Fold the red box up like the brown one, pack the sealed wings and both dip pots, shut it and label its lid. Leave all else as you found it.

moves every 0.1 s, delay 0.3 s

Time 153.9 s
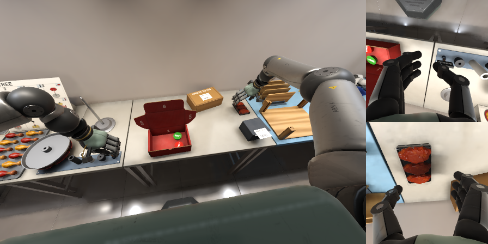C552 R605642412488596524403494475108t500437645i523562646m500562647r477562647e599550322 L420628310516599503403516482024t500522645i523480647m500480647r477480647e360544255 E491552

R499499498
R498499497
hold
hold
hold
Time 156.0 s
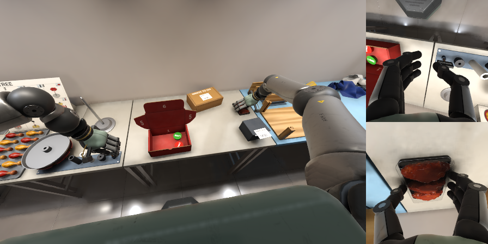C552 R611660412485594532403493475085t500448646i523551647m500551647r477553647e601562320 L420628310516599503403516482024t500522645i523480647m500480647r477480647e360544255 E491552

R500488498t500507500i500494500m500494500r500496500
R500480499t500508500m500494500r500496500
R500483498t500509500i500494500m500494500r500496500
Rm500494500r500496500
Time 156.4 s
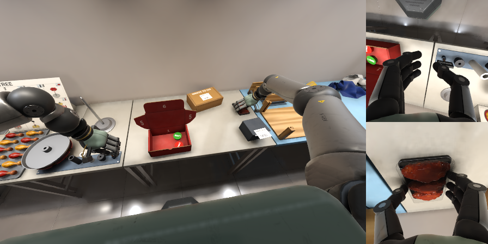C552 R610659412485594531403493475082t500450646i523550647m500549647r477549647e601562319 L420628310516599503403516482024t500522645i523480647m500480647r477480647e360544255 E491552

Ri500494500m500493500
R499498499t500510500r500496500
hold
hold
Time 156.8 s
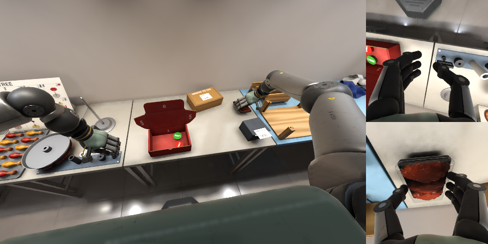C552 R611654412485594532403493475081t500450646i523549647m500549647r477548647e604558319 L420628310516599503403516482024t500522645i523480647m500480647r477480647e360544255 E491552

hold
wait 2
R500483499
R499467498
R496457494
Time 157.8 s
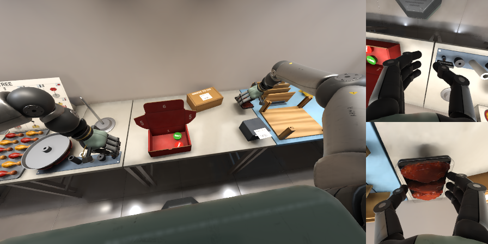C552 R609641411485594532403493475081t500450646i523549647m500548647r477548647e608551316 L420628310516599503403516482024t500522645i523480647m500480647r477480647e360544255 E491552

R460494453
R458498452
R457498452
R458497452
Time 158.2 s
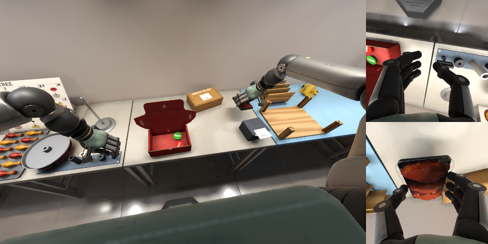C552 R596632395485594532403493476081t500450646i523548647m500548647r477548647e622544304 L420628310516599503403516482024t500522645i523480647m500480647r477480647e360544255 E491552

R458497453
R457498453499501501500
R456499455
R453499457
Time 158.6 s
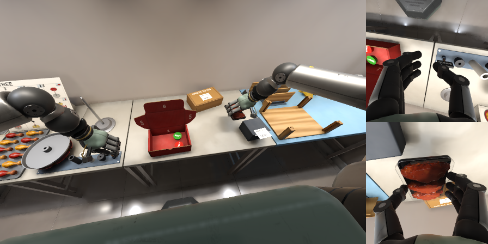C552 R578631375485593532403493476081t500450646i523548647m500548647r477548647e630545294 L420628310516599503403516482024t500522645i523480647m500480647r477480647e360544255 E491552

R450499462e484493521
R449498468500500500500e476492530
R447498473e470493535
R446499478e460493540
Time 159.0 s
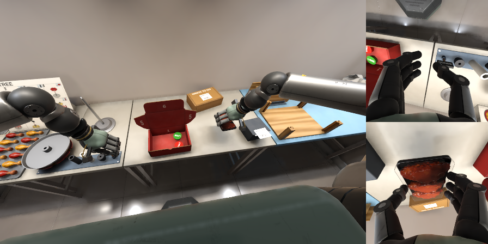C551 R559631356485594532403492477081t500450646i523548647m500548647r477546647e630545294 L420628310516599503403516482024t500522645i523480647m500480647r477480647e360544256 E491552

R444500482499501500500e450488543
R443499487e444489541
R443499490e441492536
R443499491e441495530
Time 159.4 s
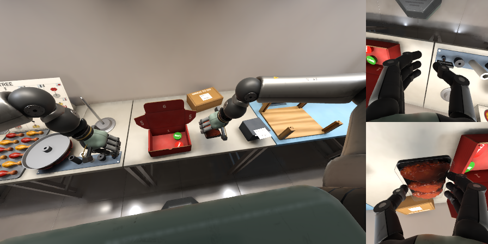C551 R536631346486594532403493478081t500450646i523548647m500548647r477546647e617542309 L420628310516599503403516482024t500522645i523480647m500480647r477480647e360544256 E491552

R443499491500501501500e438498525
R444499491e438500519
R444500491e439501514
R444500491e437497508
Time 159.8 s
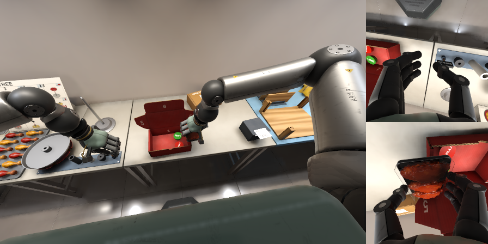C552 R511631342486594532403493479081t500450646i523548647m500548647r477546647e592538324 L420628310516599503403516482024t500522645i523480647m500480647r477480647e360544255 E491552

R445501491e439496503
R455509493500501500500e448505500
R467519495e463516500
R483529497500500501500e478520500
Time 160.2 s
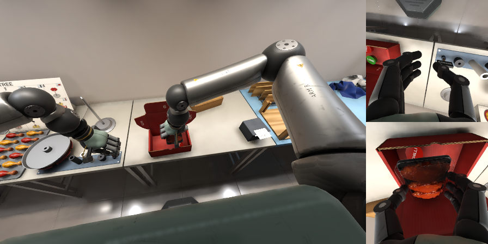C552 R486632339486594532402493480081t500450646i523548647m500548647r477546647e565537331 L420628310516599503403516482024t500522645i523480647m500480647r477480647e360544255 E491552

R495534499e489524501
R501533500e496524501
R502530500
R501525500
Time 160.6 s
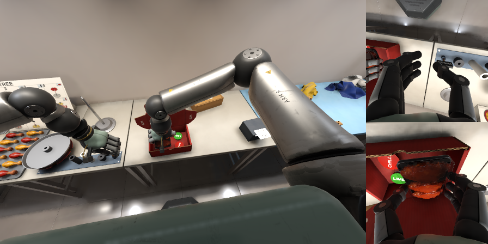C552 R474642337487594532402493481081t500450646i523548647m500548647r477546647e548541331 L421628310516599503403516482024t500522645i523480647m500480647r477480647e361544256 E491552

R501521501
R501516502
R501511503t500508500i500496500m500495500r500499500
R501505502t500503500i500498500m500498500
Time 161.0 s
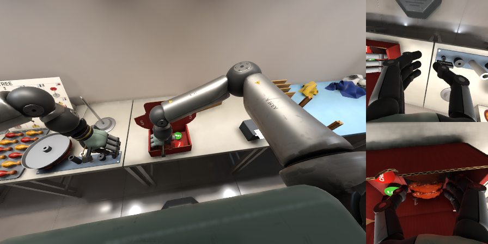C552 R473654338486594532402493480081t500450646i523548647m500548647r477546647e546551331 L421627310516599503403516482024t500522645i523480647m500480647r477480647e360544255 E491552

Rt500499500i500501500m500501500r500500501
Rr500501500
Rt500499500i500501500m500501500
Rt500499500i500501500m500501500r500501500
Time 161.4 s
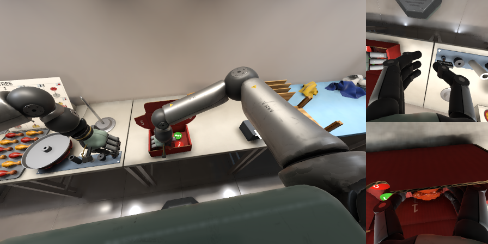C551 R473658339486594532402492480082t500449645i523549647m500549647r477547647e546554331 L421628310516599503403516482024t500522645i523480647m500480647r477480647e360544256 E491552

Rt500497500i500503500m500503500r500503500
Rt500496500i500503500r500503500
Rt500497500i500502500
Rr500502500
Rr500501500
hold
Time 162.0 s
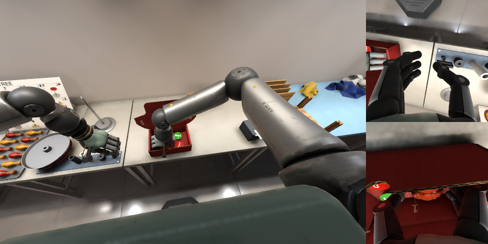C552 R473659339486594532402492480088t500446646i523552647m500552647r477551647e546554331 L421628310516599503403516482024t500522645i523480647m500480647r477480647e360544256 E491552

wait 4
R502500499
hold
hold
hold
R501486499 L503497502498496496500e500496500
R501473498 L505495506496491492500
R501465498 L507493510495485487500e497498494
R502463497r500501500 L509492512493481482500
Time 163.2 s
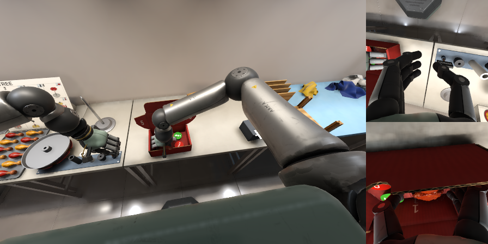C552 R474659339486594532402493480090t500445646i523552647m500553647r477552647e546554331 L421628310516599503403516482024t500522645i523480647m500480647r477480647e360544256 E491552

R503458496499501500500e505472499 L509490515492478480500
R508455496498502502500t500502500i500499500m500499500r500500499e514470499 L510490516491476478500
R526462499492507507500t500506500i500496500m500495500r500496500 L510491517491476477500
R544473503485511512500t500509500i500492500m500492500r500492500 L509492518490476478500
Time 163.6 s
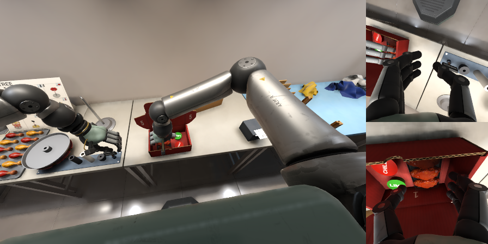C552 R474646338486594532402492480090t500445646i523552647m500553647r477552647e548546331 L423625315534594500413531461024t500522645i523480647m500480647r477480647e360544253 E491552

R556483506481514516500t500511500i500490500m500489500r500490500e594504489 L509495519488478479500
R560487506480515517500i500489500m500489500r500489500e598508477 L507497521487480478500
R560488505480516518500t500506500i500489500m500488500r500489500e594515465 L503500523486482478500
R559489505479516518500t500505500i500488500m500488500r500488500e586518456 L499503524484483477500
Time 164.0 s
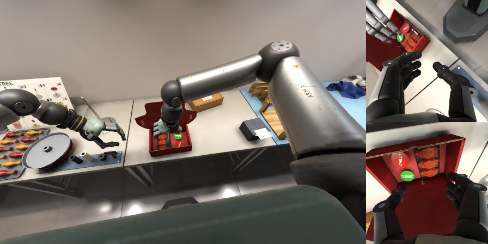C551 R484630338480595523402481491081t500449646i523549647m500549647r477549647e568538331 L428622323562578505447546429024t500522645i523480647m500480647r477480647e359548249 E491552

R560488506478516519500t500506500i500488500m500488500r500488500e575516449 L498505526483484476500
R561488507477517519500t500508500i500488500m500488500r500488500 L497507528482484476500
R553488509477516519500t500510500i500488500m500489500r500488500 L498507527482485477500
R541488511476515519500t500511500i500494500m500495500r500494500 L499506525483486478500
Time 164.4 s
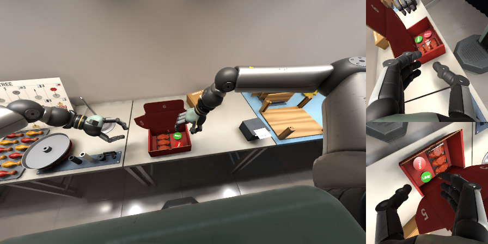C552 R508625340458591502412458523060t500457646i523536647m500535647r477536647e607543317 L429621333582556510484539409024t500522645i523480647m500480647r477480647e358554251 E491552

R525488514475514519500t500512500i500495500m500496500r500495500 L499505520487488482500
R511488517474512519500t500509500i500498500m500499500r500499500 L498504514491491487500
R497488519473510519500t500504498i500496499m500496499r500496499 L498502508495495493500
R487488521473510519500t500503499i500499500m500499500r500499500 L500500502498498497500
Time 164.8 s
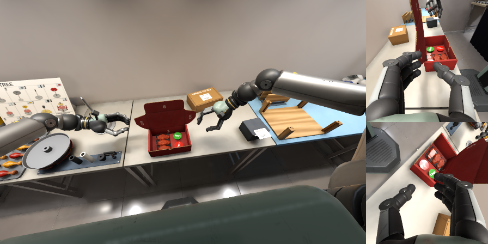C551 R529619344432572487436450558038t500467646i523522647m500523647r477522647e628550297 L428624345594529518515513402024t500522645i523480647m500480647r477480647e361566256 E491552

R483488522473510519500 L501499499
R482488522473510519500t500505499i500498500m500499500r500499500
R482488520474509519500t500501500i500501500m500499500r500500499
R482489518476509518500t500501500i500500499r500499500
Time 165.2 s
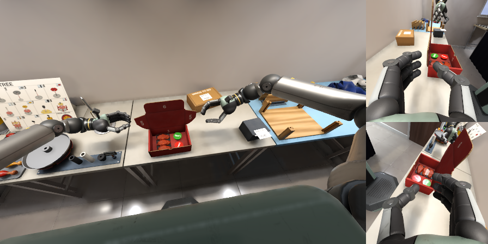C552 R529614352412542477461465585027t500475645i523519647m500520646r477520646e626557299 L428625349595518524524501403024t500522645i523480647m500480647r477480647e363572256 E491552

R478492511483507513500t500501501i500501500r500501500
R473495503491504507500
R478497499496502503500t500501500m500501500 L500499499
hold
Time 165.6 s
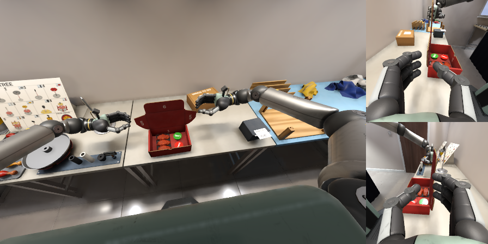C552 R521608362402508480479493598025t500477644i523519647m500520647r477519646e621572301 L428625349595518524524501403024t500522645i523480647m500480647r477480647e363572256 E491552

R499499498
hold
hold
R500499499
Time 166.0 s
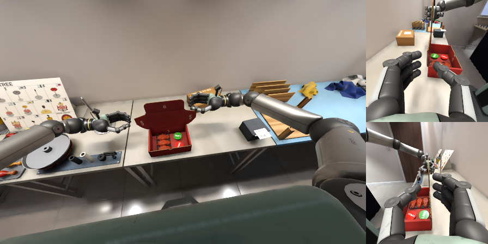C552 R513607363401500483483501599024t500478645i523520647m500520647r477520646e618579302 L428625349595518524524501403024t500522645i523480647m500480647r477480647e363572256 E491552

hold
R499499499 L501498499
hold
hold
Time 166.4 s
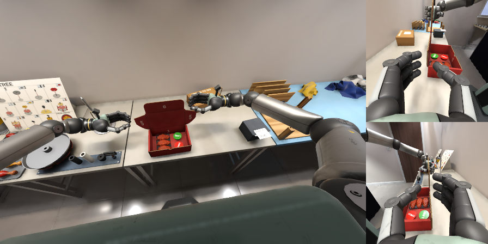C552 R513607363401500483483501599024t500478645i523520647m500520647r477520646e618579302 L428625349595518524524501403024t500522645i523480647m500480647r477480647e363572256 E491552

R487499498i500499500m500499500e494501507 L513498501t500499500i500501500m500501500r500501500
R474499497t500501500r500499500e490503508 L525496503t500496500i500504500m500504500r500504500
R470498496499500500500t500507498i500496499m500496499r500497499 L528497504t500494498i500503499m500504499r500503499
R474498495t500503500i500497500m500497500r500497500 L524499503t500499500i500501500m500502500r500501500
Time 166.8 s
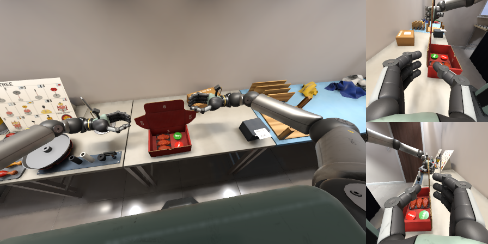C552 R512607363401500483483501599024t500478645i523520647m500520647r477520646e618579302 L429625350595518524524501403024t500522645i523480647m500480647r477480647e363572256 E491552

R484499495t500504500i500495500m500495500r500496500 L516499501t500497500i500503500m500504500r500503500
Rt500503501i500496500r500496500 Lt500497500i500504500m500505500r500504500
R501499499i500495500m500495500r500496500 Lt500496500i500505500m500505500r500504500
Rt500504500i500495500m500495500r500496500 Lt500496500i500505500m500505500r500504500
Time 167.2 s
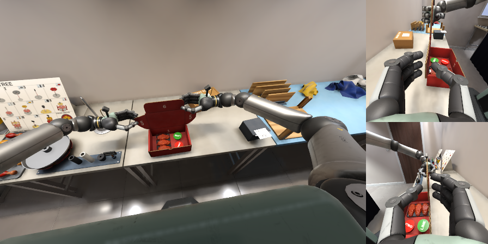C552 R500606361402500483483502598018t500482644i523517646m500517646r477518646e614581305 L440624351595518524524501403017t500518644i523483646m500483647r477483646e365574258 E491552

Rt500505500i500495500m500495500r500496500 Lt500496500i500504500m500505500r500504500
Rt500505500i500495500m500495500r500496500 Lt500496500i500505500m500505500r500504500
Rt500505500i500495500m500495500r500496500 L501499499t500496500i500505500m500505500r500504500
Rt500505500i500495500m500495500r500496500 Lt500496500i500505500m500505499r500504500
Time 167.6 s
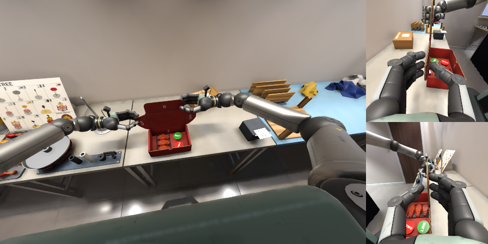C552 R500606361401500483483502599009t500485645i523512647m500512647r477513646e613581305 L440624351595518524524502403008t500514644i523488646m500489647r477487646e365574258 E491552

Rt500505500i500496500m500495500r500496500 Lt500498500i500504500r500504500
Rt500499500i500500499m500500499r500496501 Lt500501500i500503500m500501500r500505500
Rt500502499i500498499m500498499r500499500 Lt500492496i500504498m500506498r500503498
Rt500512495i500493497m500493497r500496498 Lt500482491i500508495m500510495r500507496
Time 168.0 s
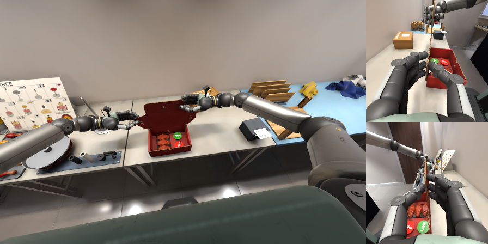C552 R500606361401500483483502599000t500489645i523507647m500507647r477509646e613581305 L440624351595518524524501403000t500511645i523493647m500493647r477492646e365574258 E491552

Rt500521489i500488495m500489495r500492495 Lt500475486i500511493m500513493r500510494
R500499499501500501500t500526485i500486494m500486494r500489494 Lt500477487i500511494
R501500498506500501500t500524486 Lm500513494
R501500496512500502500r500489495
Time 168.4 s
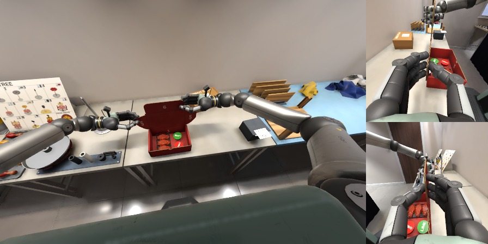C552 R500606361401500483483502599000t500490645i523506647m500506647r477507646e613581305 L440624351595518524524501403000t500510644i523495646m500495646r477494646e365574258 E491552

R502500495519500503500
R502501493525500504500
R502502492530500505500
R502503492532500505500i500484493r500492496
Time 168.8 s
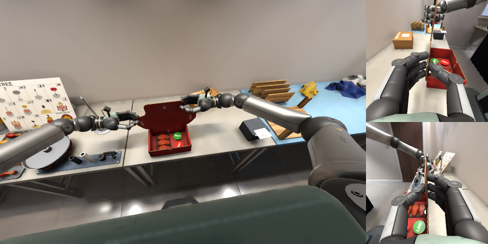C552 R500606360401500483483489598000t500491645i523506647m500506647r477506646e613581305 L440624351595518524524501403000t500509644i523495646m500494646r477494646e365574258 E491552

R502504493533500505500
R502506493534500506500i500482492r500494497e502493501
R502507494534501506500
R501507495534501505500
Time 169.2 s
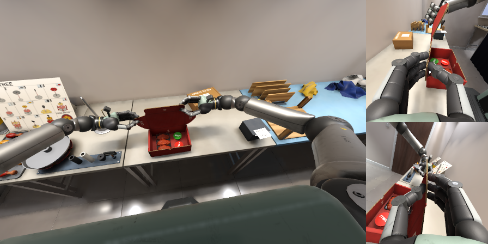C551 R500607357402500483485448584000t500491645i523508647m500506647r477504645e615579304 L440624351595518524524502403000t500509644i523495645m500494646r477493646e365574258 E491552

R501508495534500505500
R501508496535500505500
R501508497535501505500
R501508498534501505500
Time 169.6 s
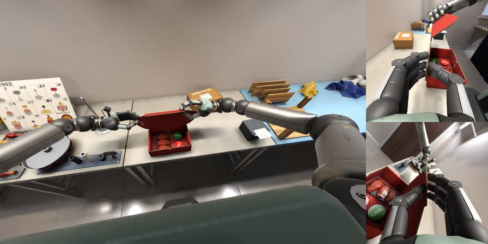C551 R501609355401499483492413549000t500491645i523508647m500506647r477505645e616577304 L440624352595518524524502403000t500509644i523495646m500494646r477494645e365575259 E491552

R501508499534500506500
R501507500534500506500e494497507
R500507501531501505500e495495507
R500506501528501504500
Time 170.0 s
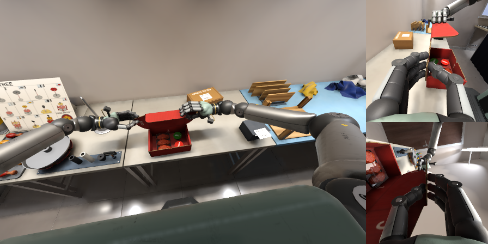C552 R501613354402500483500400501000t500491645i523508647m500506647r477505645e616576305 L440624352595518524524502403000t500509644i523495646m500494646r477494646e365575258 E491552

R500504500522501504500
R500502500516501503500
R500501500509500501500
Lt500479488i500510496m500514493r500512495
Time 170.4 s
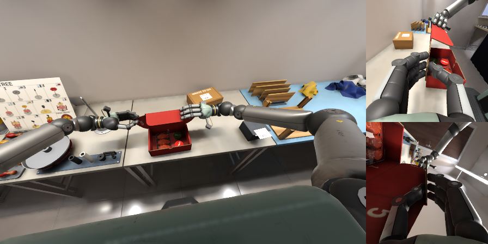C552 R501616354402500483507409459000t500491645i523507647m500506647r477505645e615574307 L440623351595518524524502403000t500509644i523495645m500494646r477494646e365574258 E491552

hold
hold
R501497498496501500500t500512494i500491496m500493497r500496498
R501496498489501498500t500501500i500499500m500499500r500499500
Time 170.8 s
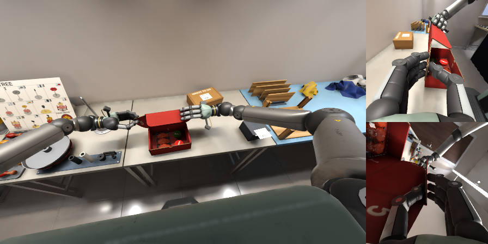C552 R501617355402500482509414450000t500491645i523507647m500506647r477505645e614574308 L440623351595518524524502403000t500509644i523496645m500494646r477493646e365574258 E491552

R501494498482500497500t500499500i500501500m500501500r500501500
R500493498476500496500 L501499498500500499500
R500493497471500495500t500500499i500500499m500501500r500502500
R500492497468500494500t500499499i500500499r500502500 L501499499
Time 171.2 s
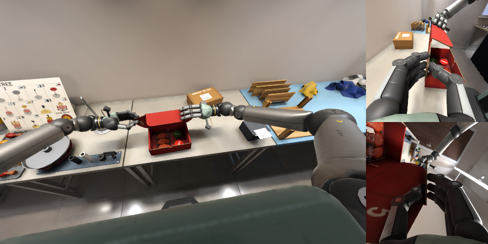C552 R501616355401500483507409460000t500489645i523509647m500507647r477505646e615574307 L440623351595518524524502403000t500509644i523496646m500494646r477493646e365574258 E491552

R500492499467500494500t500496499i500504499m500505499r500505500
R500492500468500495500t500491499i500509499m500511499r500509500
R501493500470500495500t500492500i500510499r500510501e499502500
R502493501474500496500m500506500e499500501
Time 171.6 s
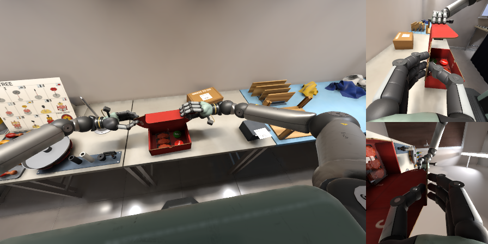C552 R501612354401500483499400504002t500488645i523510647m500508647r477507646e616575305 L440623351595518524524502403000t500509644i523496646m500494646r477493646e365575258 E491552

R509495502482500497500i500502501
R518497503488500498500t500497500i500501500m500502500r500504500
R527497505491500499500r500503500
R533497506491500499500
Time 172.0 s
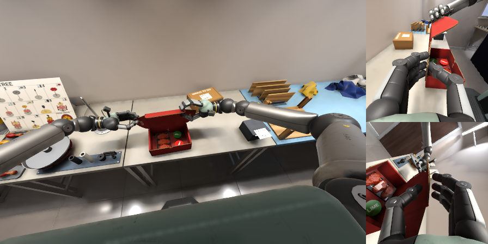C552 R502610355401500483493411544019t500481645i523520646m500518646r477517646e617576304 L440624351595518524524502403000t500509644i523495646m500494646r477493646e365575258 E491552

R538497508486500497500
R540497509479500496500
R540499511474501495500
R536504511471502494500
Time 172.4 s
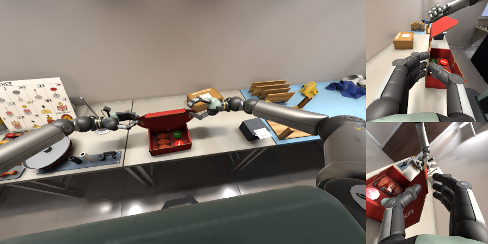C552 R514609358401500483490419558023t500479645i523520646m500520646r477520646e621575301 L440623351595518524524502403000t500509644i523495646m500494646r477493646e365575258 E491552

R522513509469504491500
R507522506470506489500
R499525505472508489500
R496523504475507490500
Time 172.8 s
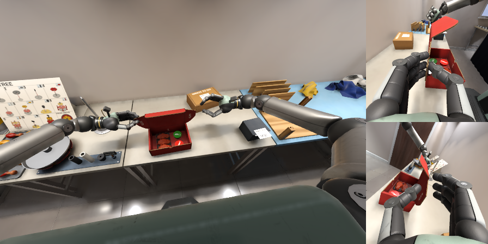C552 R530610363401502486487450585024t500478645i523520646m500520646r477520646e624573297 L440623351595518524524502403000t500509644i523495646m500494646r477493646e365575258 E491552

R496518503481505492500e495501505
R497512502487504494500
R499506501493503496500
hold
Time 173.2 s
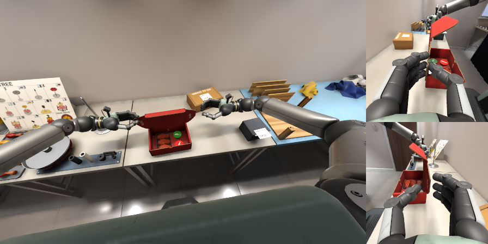C552 R529621365401513492491489599024t500478645i523520646m500520646r477520646e624575297 L440623351595518524524502403000t500509644i523495646m500494646r477493646e365575258 E491552

hold
hold
R488497500502497500500t500503500i500498500m500497500r500497500 Lt500483491i500508496m500513494r500509496
R476496501503496501500t500504500i500496500m500496500r500496500 Lt500485493i500506497m500511495r500508497
R471497498502497501500 Lt500487494i500505498m500510496r500507497
